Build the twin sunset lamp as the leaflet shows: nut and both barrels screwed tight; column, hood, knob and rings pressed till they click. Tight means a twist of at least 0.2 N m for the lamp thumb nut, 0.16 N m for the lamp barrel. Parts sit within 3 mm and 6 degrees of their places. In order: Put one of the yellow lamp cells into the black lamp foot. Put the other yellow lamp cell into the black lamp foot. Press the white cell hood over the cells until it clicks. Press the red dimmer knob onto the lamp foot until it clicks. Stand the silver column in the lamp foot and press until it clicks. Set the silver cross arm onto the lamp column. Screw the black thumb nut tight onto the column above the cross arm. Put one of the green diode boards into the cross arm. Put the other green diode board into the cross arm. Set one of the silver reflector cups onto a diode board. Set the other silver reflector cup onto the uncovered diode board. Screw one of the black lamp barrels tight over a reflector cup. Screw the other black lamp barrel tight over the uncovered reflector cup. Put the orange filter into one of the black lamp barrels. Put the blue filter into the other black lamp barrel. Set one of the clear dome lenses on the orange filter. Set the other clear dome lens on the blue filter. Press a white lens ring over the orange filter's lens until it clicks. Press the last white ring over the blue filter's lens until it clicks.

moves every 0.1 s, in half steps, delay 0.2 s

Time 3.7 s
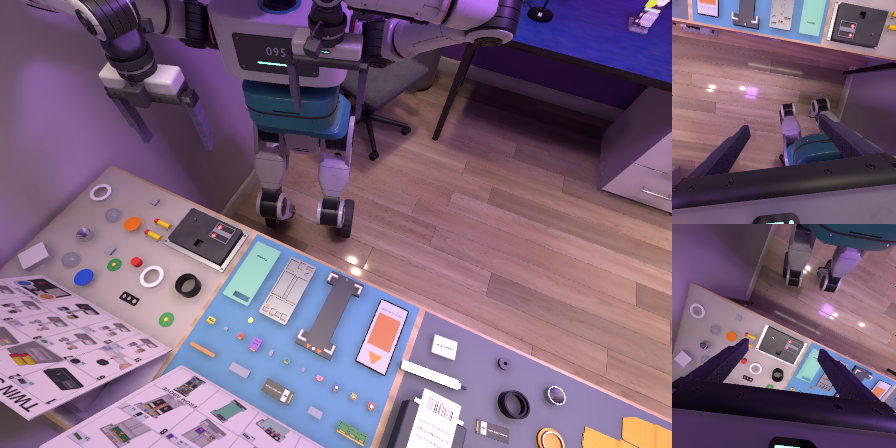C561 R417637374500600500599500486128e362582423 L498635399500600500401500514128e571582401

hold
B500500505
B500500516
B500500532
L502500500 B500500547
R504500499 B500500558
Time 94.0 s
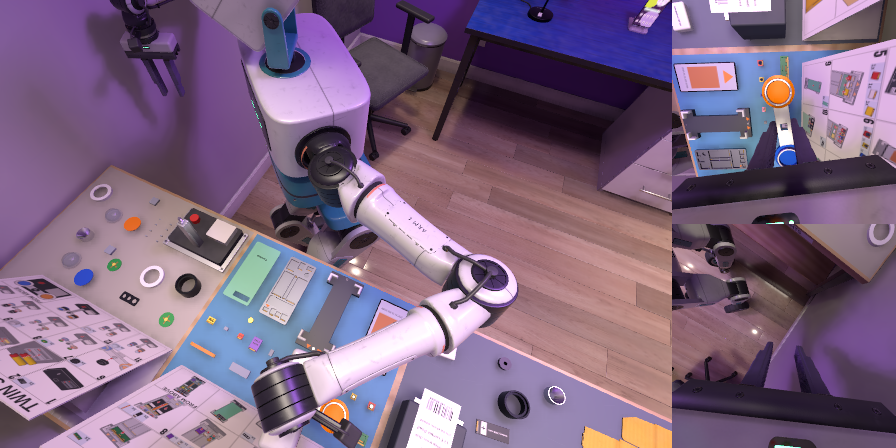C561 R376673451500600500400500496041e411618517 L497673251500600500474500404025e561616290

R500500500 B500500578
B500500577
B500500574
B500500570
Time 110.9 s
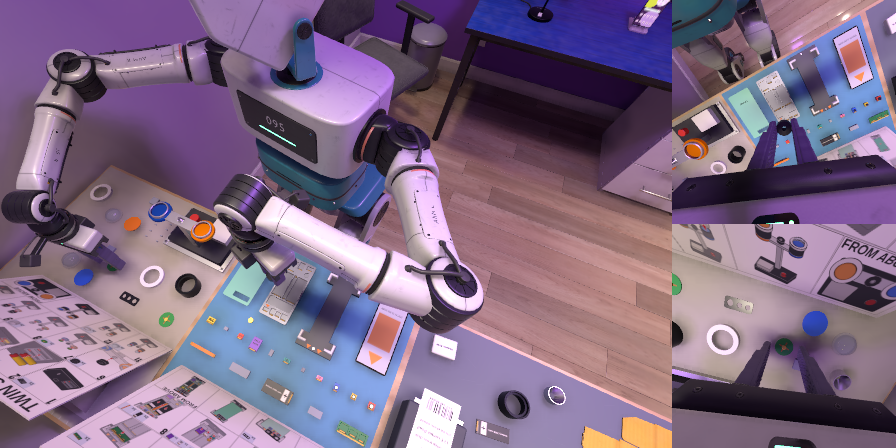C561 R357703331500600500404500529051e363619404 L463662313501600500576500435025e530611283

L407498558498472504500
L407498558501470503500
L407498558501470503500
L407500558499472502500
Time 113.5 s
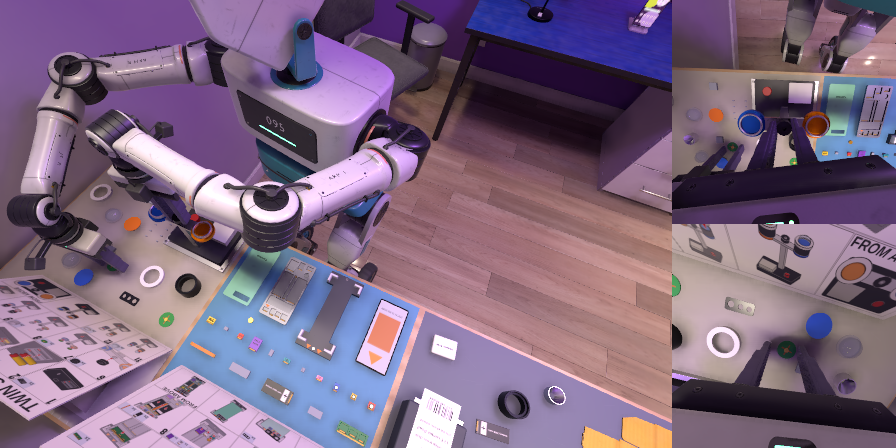C561 R358705330500600500405500530049e363620403 L412669346500600500597500475025e478607310

hold
hold
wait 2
L500502500500548500500
L501502498500596500500
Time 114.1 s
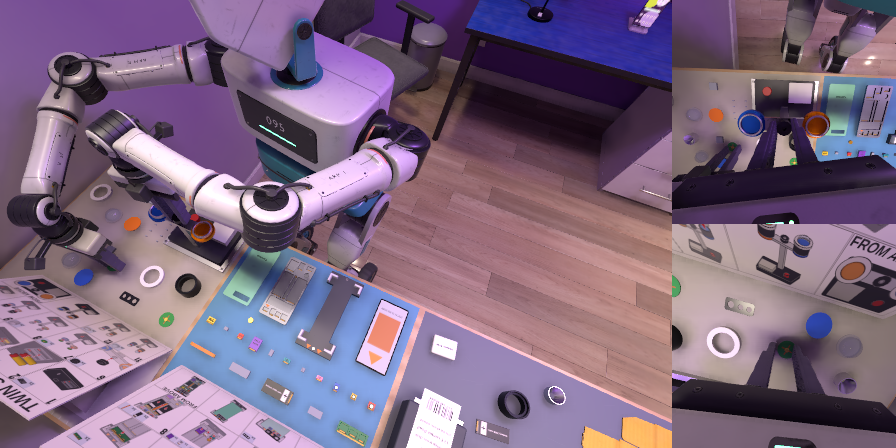C561 R358705330500600500405500530032e363620403 L412669346500600500597500475025e478607310

L501502498500614500500
L501502498500614500500
L500502500500614500500
L500502500500614500500
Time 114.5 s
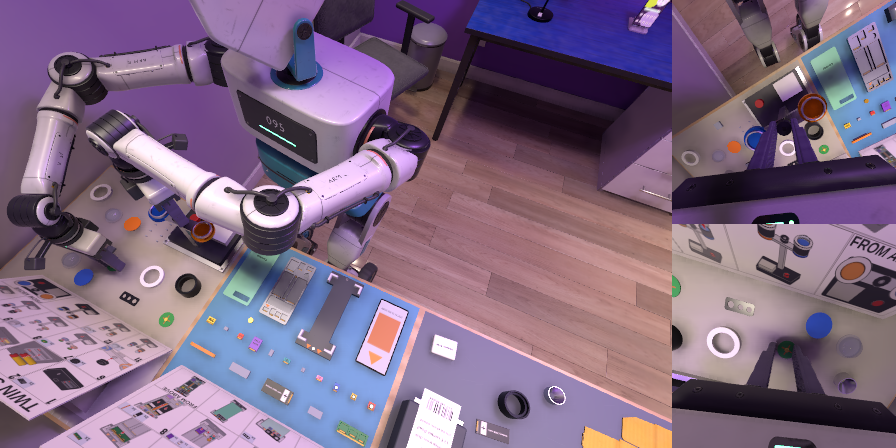C561 R358705330500600500405500530032e363620403 L412669345500600500541500409025e478609310

L500502500500614500500
L498502499500616500500
L498502499500616500500
L498502499500614500500
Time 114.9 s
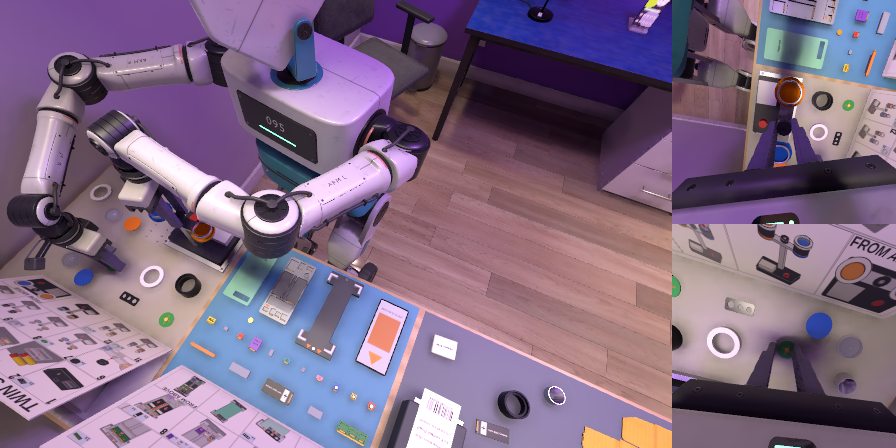C561 R359705330500600500405500530032e363620403 L412669345500600500467500406025e477611309

L500502500500614500500
L499502502500614500500
L499502502500614500500
L499502502500616500500
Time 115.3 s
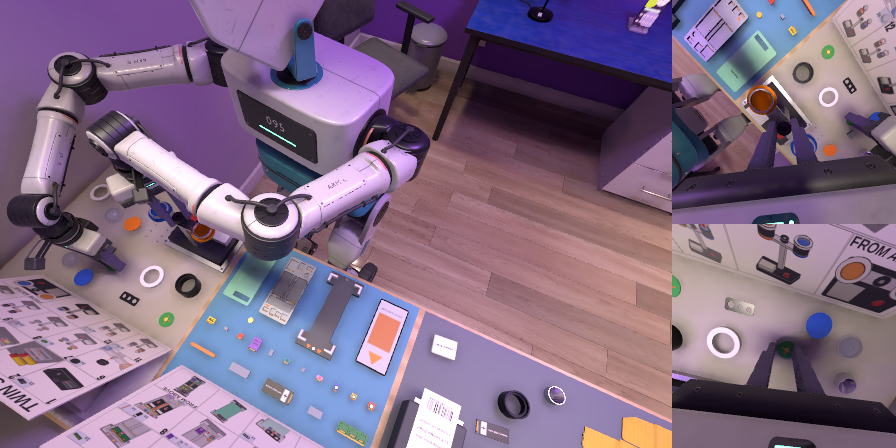C561 R358705330500600500405500530032e363620403 L412669345500600500407500464025e477613309

L499502502500616500500
L499502502500614500500
L499502502500614500500
L499502502500614500500
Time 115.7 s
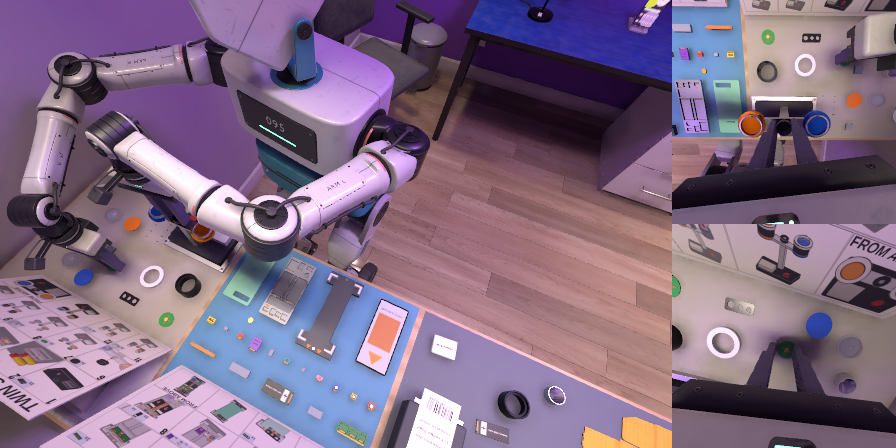C561 R358705330500600500405500530032e363620403 L411669345500600500412500548025e477614309

L501502503500614500500e499490502
L501502503500616500500
L501502503501616498500
L502502501501606498500
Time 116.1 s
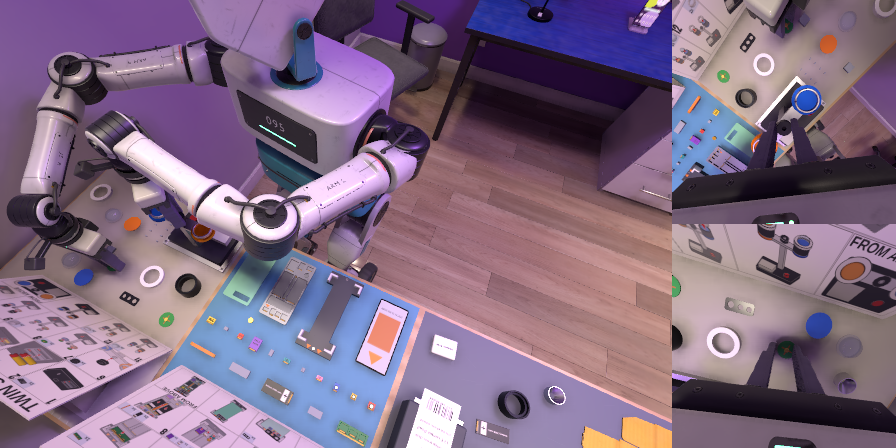C561 R358705330500600500405500530032e363620403 L411669345500600500480500598025e477613310

L502502501500566500500
L502502501500524500500
hold
hold
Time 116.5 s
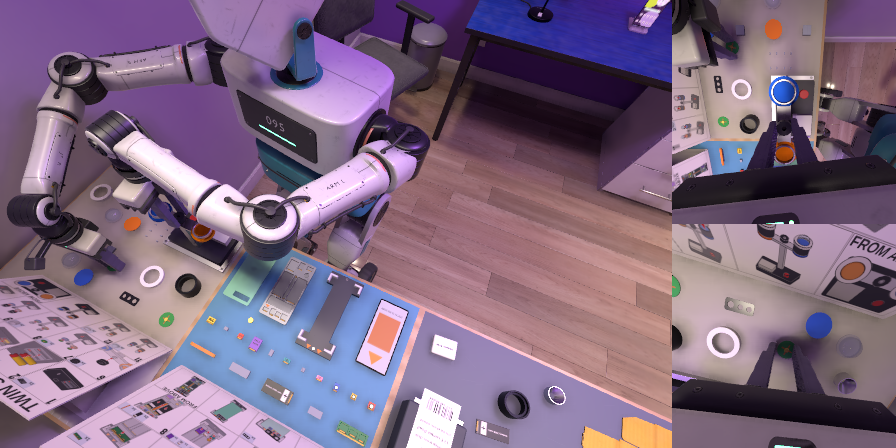C561 R358705330500600500405500530032e363620403 L411669345500600500531500595025e476614310

L502502501500500500510
L502502501501500498508
hold
L500502500500498500500
L498500499499490502500
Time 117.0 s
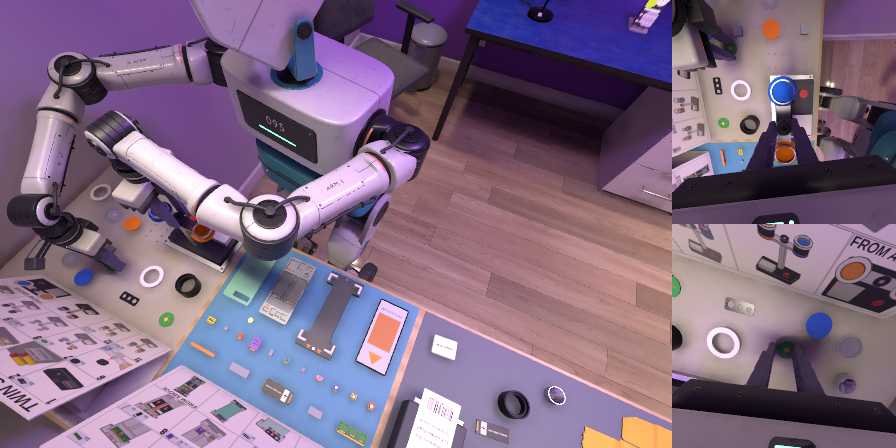C561 R358705330500600500405500530032e363620403 L411670346501600500531500595033e476614310

L501500498500450500500
L501498498500406500500
L500498500500388500500
L500500500500384500500
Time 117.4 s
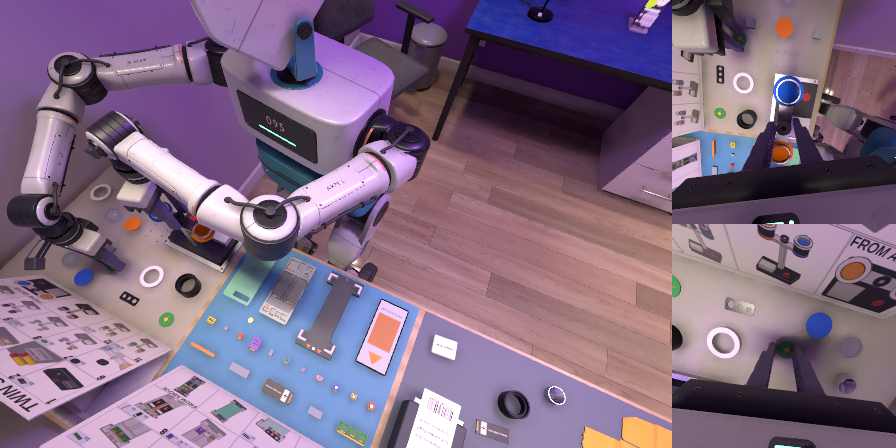C561 R358705330500600500405500530032e363620403 L411669345500600500484500599033e477614310

L500500500500382500500
L500498500500382500500
L500498500500384500500
L501500498500384500500
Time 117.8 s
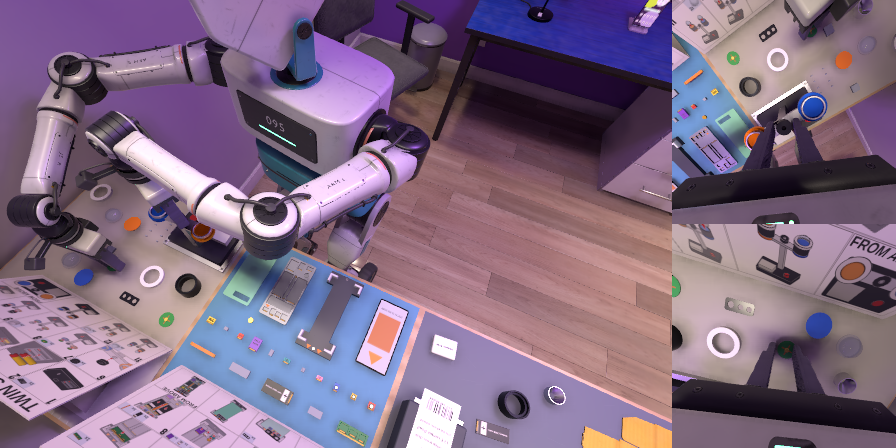C561 R358705330500600500405500530032e363620403 L412669345500600500413500550033e477612310

L501500498500382500500
L500498500500382500500
L499498502500384500500e504484502
L499500502500384500500
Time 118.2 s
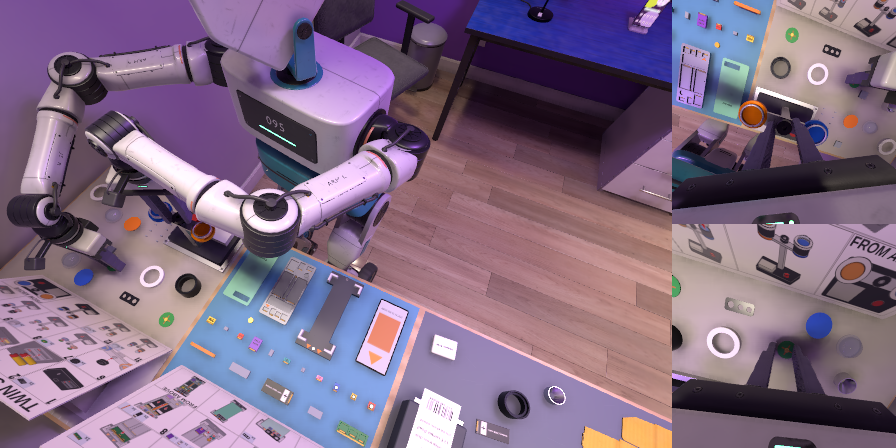C561 R358705330500600500405500530032e363620403 L412669345500600500403500475033e477610310

L500500500499384502500
L500500500499382502500
L502498501500382500500
L500498500500384500500
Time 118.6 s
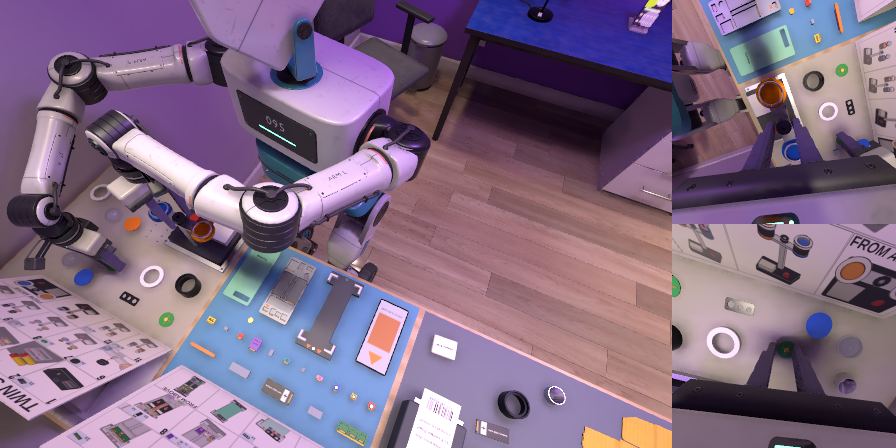C561 R358705330500600500405500530032e363620403 L412669345500600500458500409033e478606310

L500500500500384500500
L500500500500384500500
L500500500500382500500
L500498500500382500500
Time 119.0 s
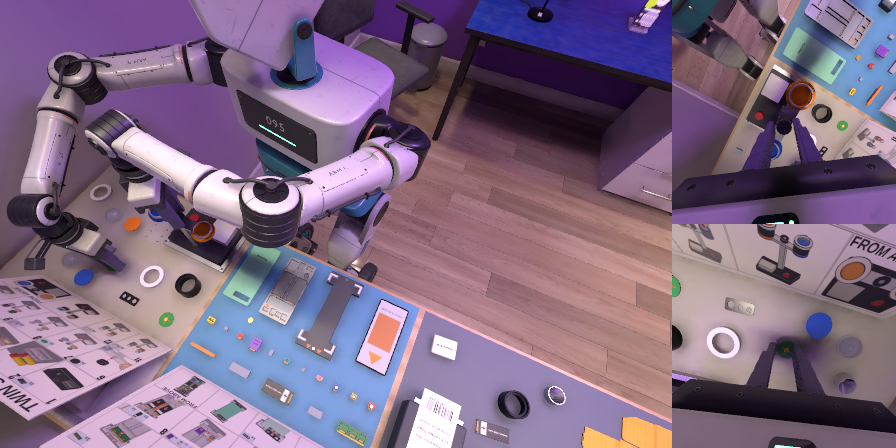C561 R358705330500600500405500530032e363620403 L412669345500600500543500410033e478603311

L500498500500384500500
L500500500500384500500
L500500500500382500500e503474511
L500500500500382500500
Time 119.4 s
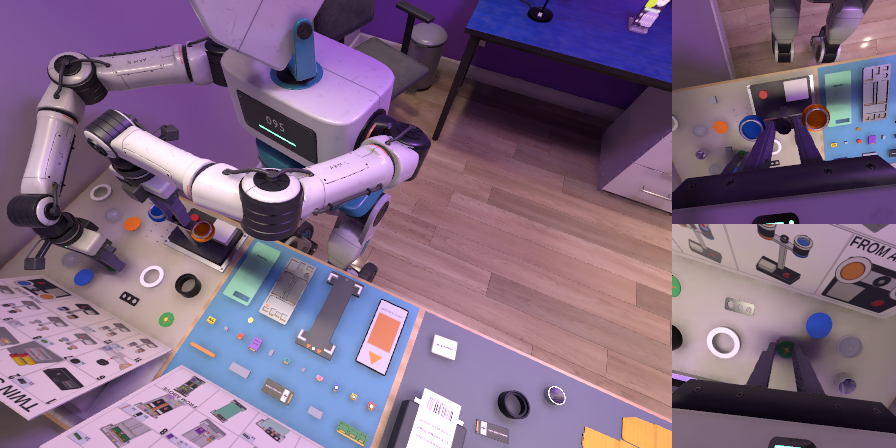C561 R358705330500600500405500530032e363620403 L412669345500600500599500488033e479600312

L500498500500384500500
L500498500500392500483
L500500500500432500500
hold
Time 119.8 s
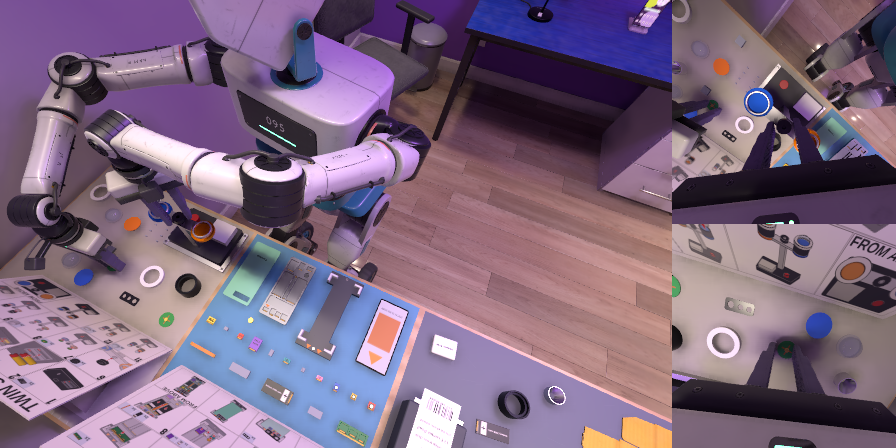C561 R359705330500600500405500530032e363620403 L412669345500600500581500559033e480594315

hold
hold
hold
L500500500500506500500
L500500500500546500490
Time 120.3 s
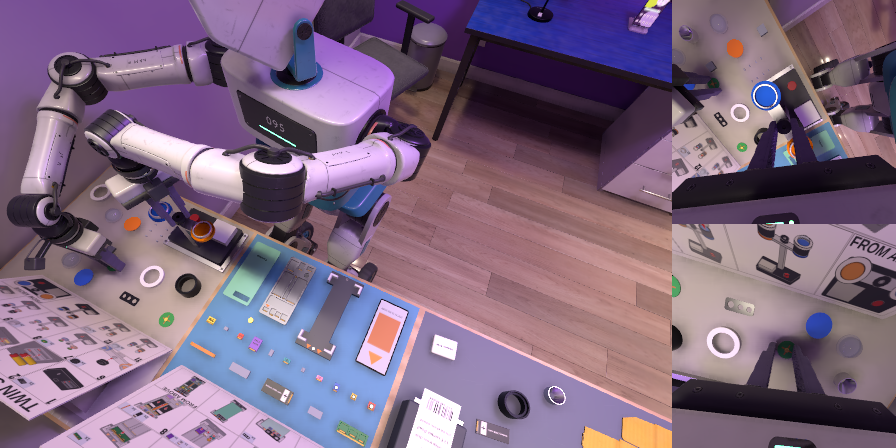C561 R358705330500600500405500530032e363620403 L412669345500600500574500567024e480593315

L500500500500588500500
L500500500500604500500
L500500500500608500500
L500500500500608500500
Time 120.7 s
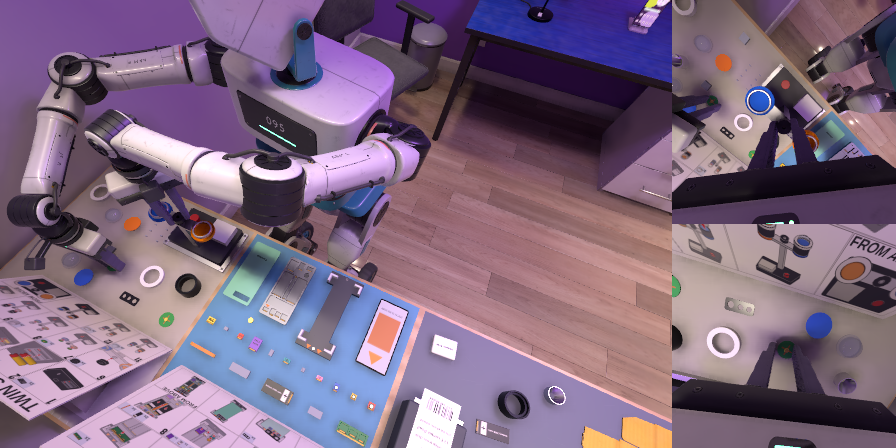C561 R358705330500600500405500530032e363620403 L412669345500600500596500529024e480597313

L500500500500608500500
L500500500500608500500
L500500500500610500500
L500500500500610500500
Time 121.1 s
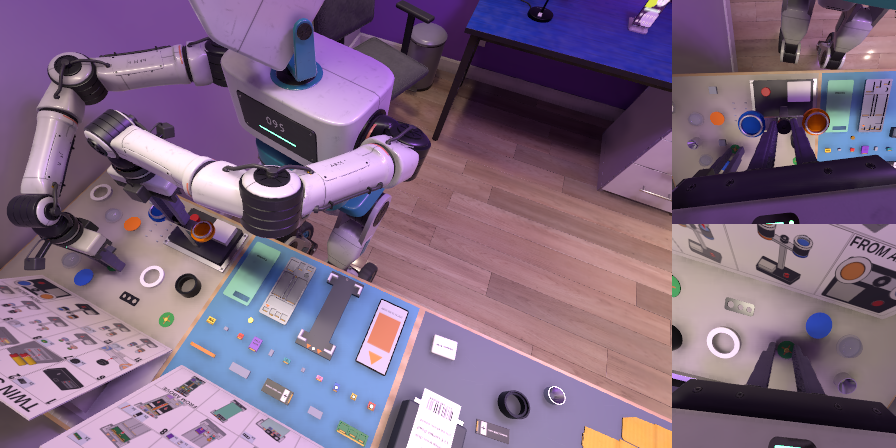C561 R358705330500600500405500530032e363620403 L412669345500600500587500450024e479601312

L500500500500608500500
L500500500500608500500
L500500500500610500500
L500500500500610500500
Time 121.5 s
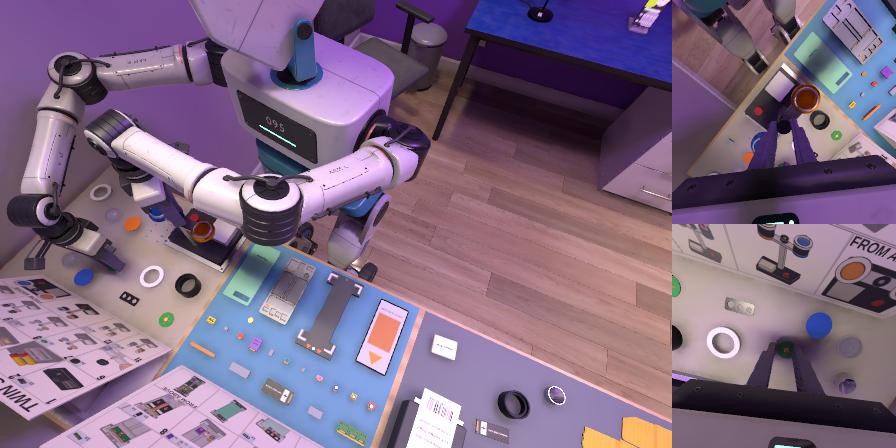C561 R358705330500600500405500530032e363620403 L412669345500600500522500402024e478604311

L500500500500608500500
L500500500500608500500
L500500500500608500500
L500500500500608500500
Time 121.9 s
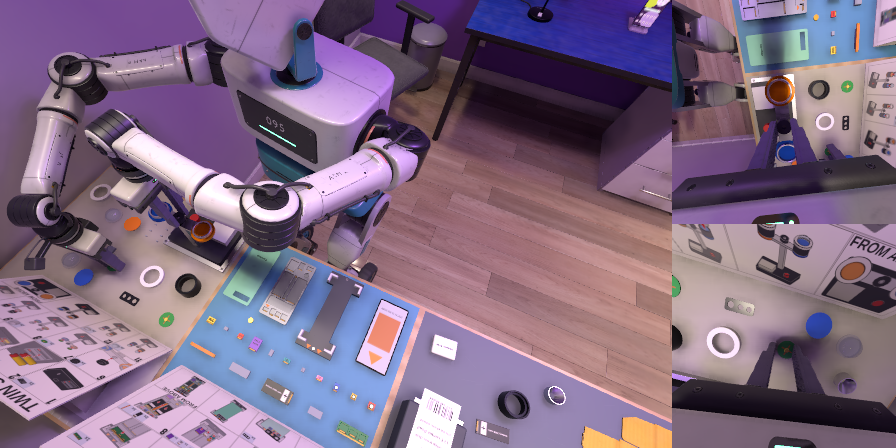C561 R358705330500600500405500530032e363620403 L412669345500600500443500418024e478607310

L500500500500610500500
L500500500500610500500
L500500500500608500500
L500500500500608500500
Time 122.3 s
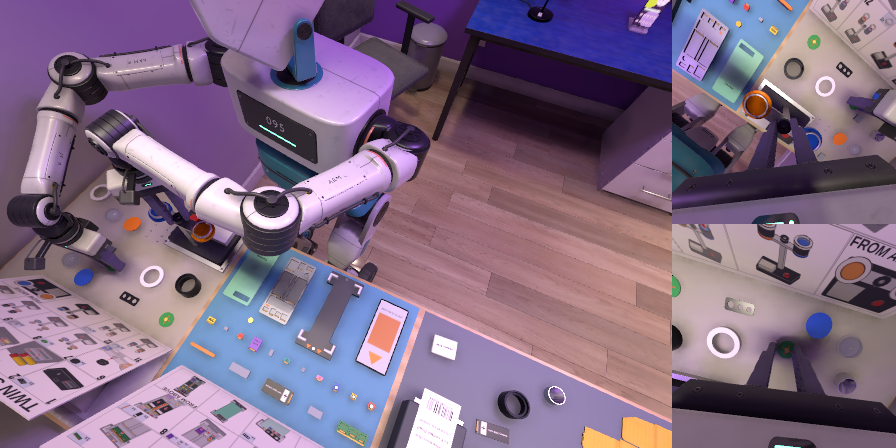C561 R358705330500600500405500530032e363620403 L412669345500600500400500496024e477610310

L500500500500610500500
L500500500500610500500
L500500500500608500500
L500500500500608500500
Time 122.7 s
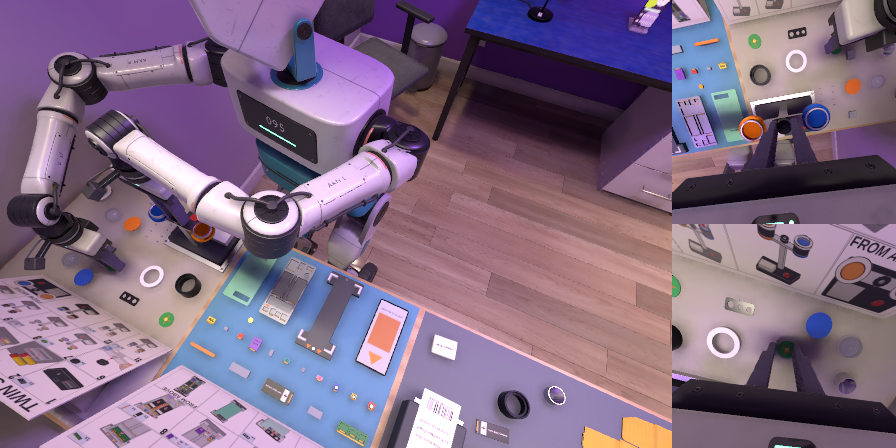C561 R358705330500600500405500530032e363620403 L412669345500600500429500571024e477612309

L500500500500610500500
L500500500500610500500
L500500500500600500500
L500500500500562500500
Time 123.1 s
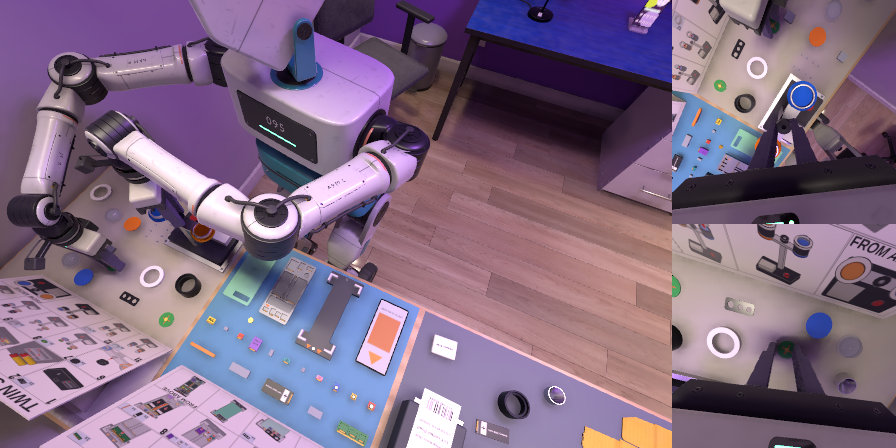C561 R358705330500600500405500530032e363620403 L412669345500600501494499600024e477614310

L500500500500522500500
hold
hold
L500500500500500500510
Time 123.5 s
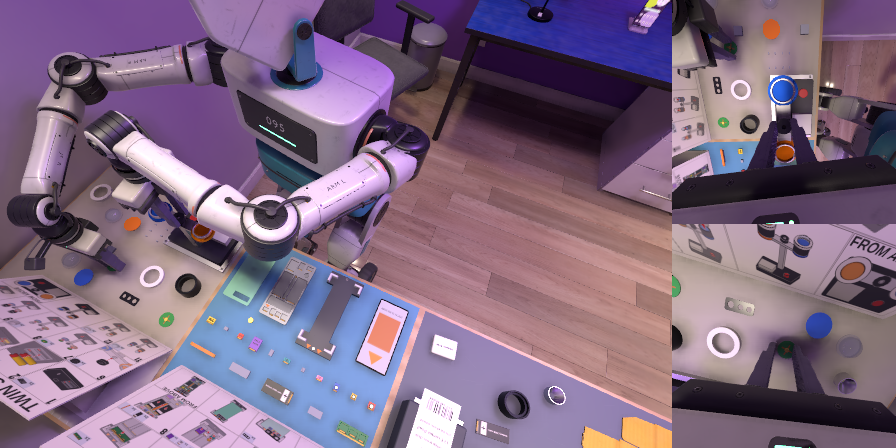C561 R358705330500600500405500530032e363620403 L412669345500600501531499595024e477614310

hold
hold
hold
L500500500500474500500
L500500500500426500500
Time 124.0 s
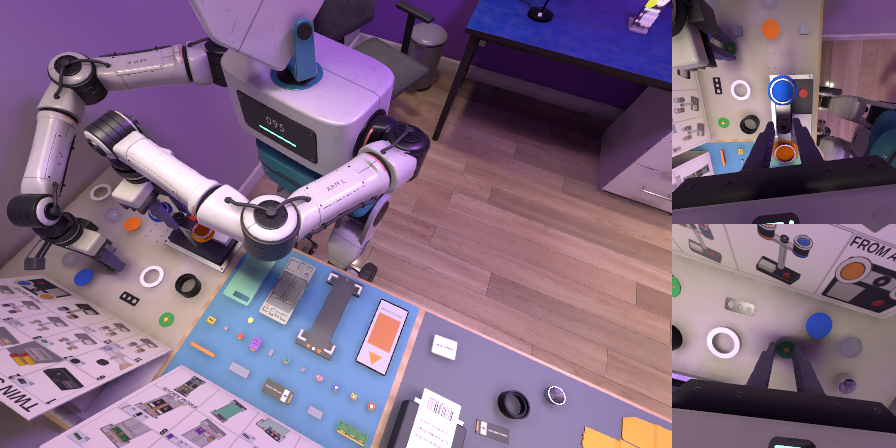C561 R358705330500600500405500530032e363620403 L412669345500600501532499595034e477614310

L500500500500394500500
L500500500500384500500
L500500500500384500500
L500500500500384500500
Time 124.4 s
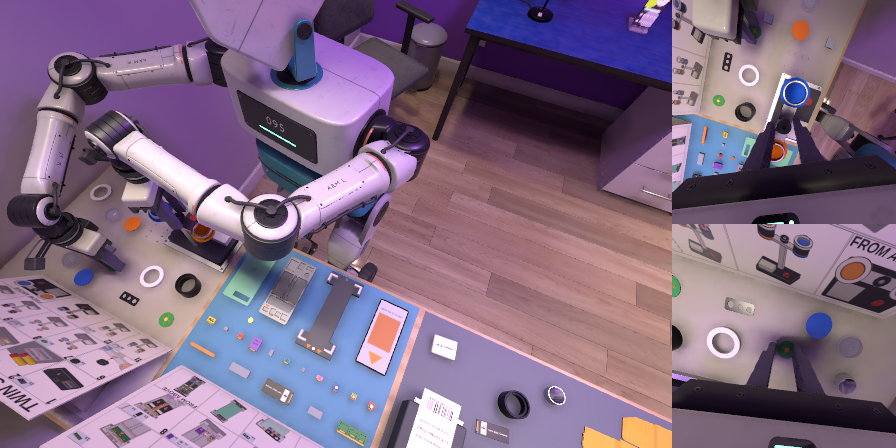C561 R358705330500600500405500530032e363620403 L412669345500600500474500597034e477613310

L500500500500382500500
L500500500500382500500
L500500500500384500500
L500500500502384501500
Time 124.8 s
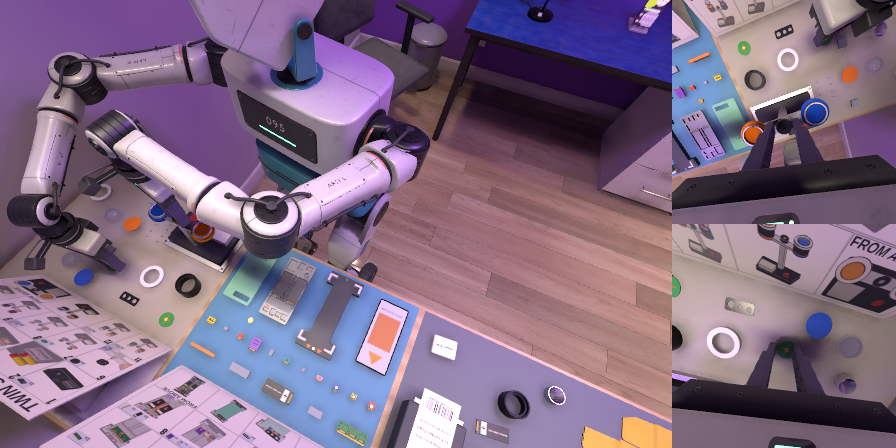C561 R358705330500600500405500530032e363620403 L412669345500600500409500541034e477611310

L500500500502384501500
L500500500500382500500
L500500500500382500500
L500500500500384500500
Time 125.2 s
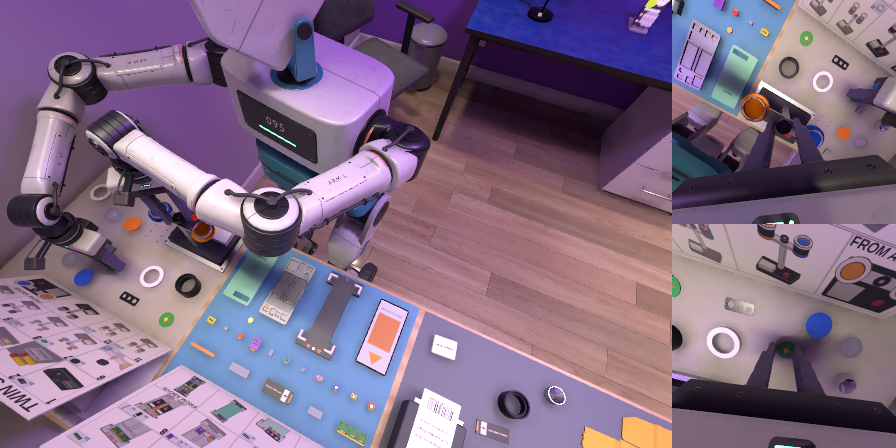C561 R358705330500600500405500530032e363620403 L412669345500600500410500456034e478609310

L500500500500384500500
L500500500500382500500
L500500500500382500500
L500500500500384500500
